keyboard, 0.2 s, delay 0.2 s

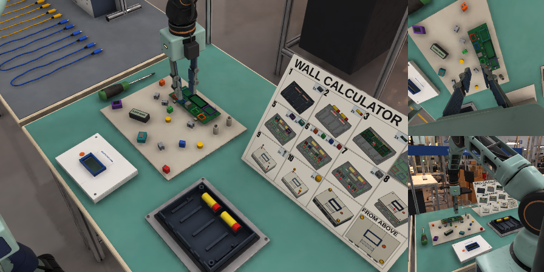R -52 674 809, 0 100 0, 84 0 54, 31. Base. Camera 790, 0 73 68, 100 0 0

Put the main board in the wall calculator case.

> d1 f5 w4 q1
